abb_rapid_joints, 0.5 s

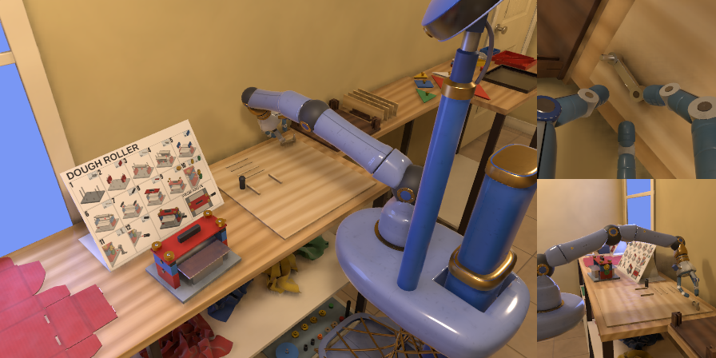R joints -13 66 -28 44 -11 71 -89, 706 -106 62, 4 -58 -82, -6 81 -58, 38, tips 0 -27 147, 23 13 147, -23 13 147. Torso joints 517. Base. Camera -396 905 909, 62 -53 -58, -66 -75 -1
MoveAbsJ [-13.4,66.0,-27.9,44.4,-10.5,70.9,-89.3], vmax, fine, tool0;
g_MoveTo 37.6;
Set_thumb [0.0,-27.2,146.8];
Set_index [23.0,13.1,146.6];
Set_middle [-23.2,13.4,146.7];
Set_torso [516.7];
Set_base [0.0,0.0,0.0];

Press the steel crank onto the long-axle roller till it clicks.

MoveAbsJ [-12.3,67.6,-27.4,47.3,-10.5,65.8,-88.4], vmax, fine, tool0;
g_MoveTo 37.9;
Set_thumb [0.0,-27.3,146.9];
Set_index [23.2,13.2,146.7];
Set_middle [-23.6,13.2,146.7];
Set_base [0.0,-0.1,0.0];
